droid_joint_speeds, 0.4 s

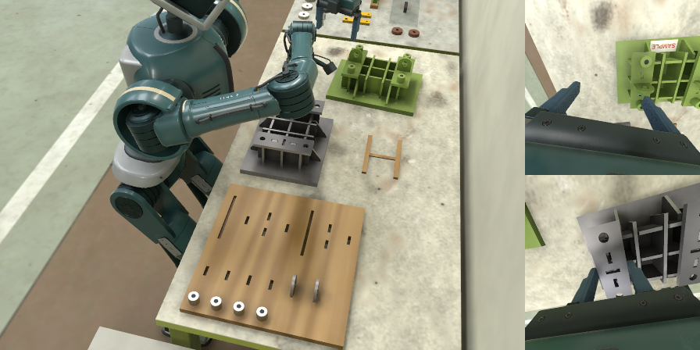R joints 106 -11 -94 91 -74 82 101, 303 148 960, 0 1 -100, 0 -100 -1, 52. L joints 0 115 2 108 -66 85 -94, 360 440 1019, -1 1 -100, 93 -36 -1, 110. Torso joints 344. Base. Camera 500 -1037 1875, -17 68 -71, 97 25 0

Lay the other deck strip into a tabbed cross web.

[-0.01, -0.02, -0.04, 0.03, -0.04, -0.03, 0.04, 0.62, 0.00, 0.00, 0.00, 0.00, 0.00, 0.00, 0.00, 0.00, 0.000, 0.000, 0.000, 0.000]
